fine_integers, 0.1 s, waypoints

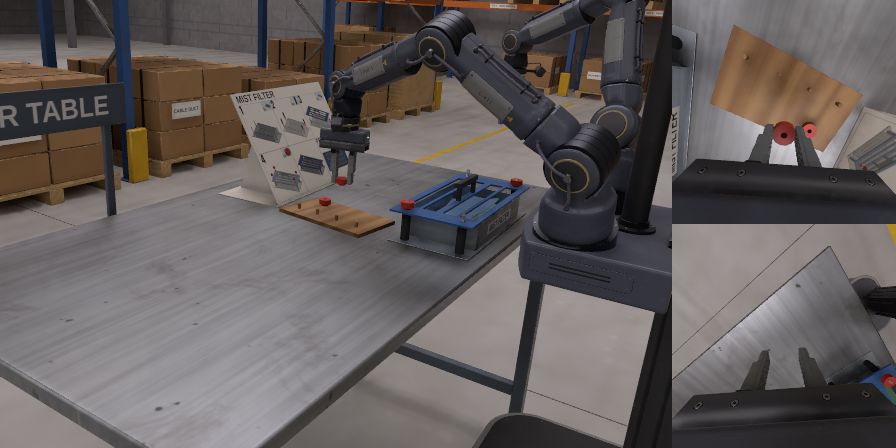R 390 -414 192, 0 0 -100, -82 57 0, 39. L 608 136 93, 0 1 -100, 98 22 0, 28. Base. Camera -144 1409 491, 49 -81 -33, -85 -53 5
38985,-41373,19245,14517,-27818,20,3873,60832,13607,9323,-19638,-24501,-81,2793,0,0,0

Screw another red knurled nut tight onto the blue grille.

38947,-41352,19274,14631,-27780,-12,3873,58815,11171,11323,-19777,-24489,25,24,-6,-4,0
